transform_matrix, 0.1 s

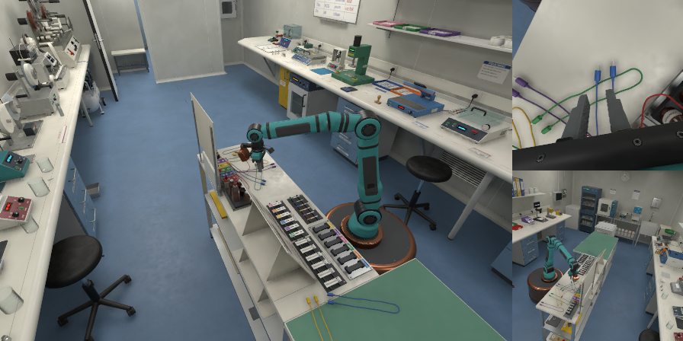R 652 -280 90, -11 8 -99, 61 79 0, 24. Camera 1104 882 981, -28 -76 -59, -94 35 -1
matrix: -0.787 0.607 -0.113 0.652 0.601 0.795 0.084 -0.280 0.141 -0.002 -0.990 0.090; gripper: 0.024

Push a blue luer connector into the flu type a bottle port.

matrix: -0.642 0.753 -0.146 0.656 0.735 0.658 0.165 -0.246 0.220 -0.002 -0.975 0.075
